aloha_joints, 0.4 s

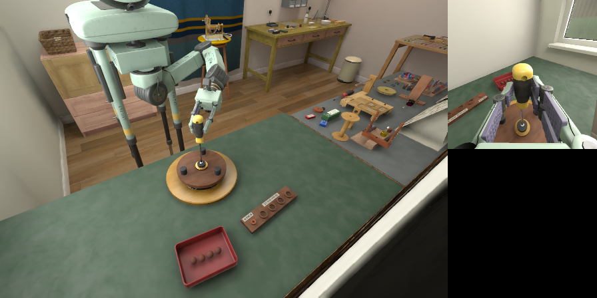R joints -109 103 74 135 25 26 47, 635 26 232, 65 -70 -30, -73 -68 -1, 32. Torso joints 595. Base. Camera 1122 -218 619, -61 43 -67, 56 83 2
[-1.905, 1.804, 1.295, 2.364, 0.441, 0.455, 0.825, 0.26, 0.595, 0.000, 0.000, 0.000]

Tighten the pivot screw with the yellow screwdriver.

[-1.731, 1.647, 1.297, 2.146, 0.416, 0.825, 0.989, 0.00, 0.594, 0.000, 0.000, 0.000]
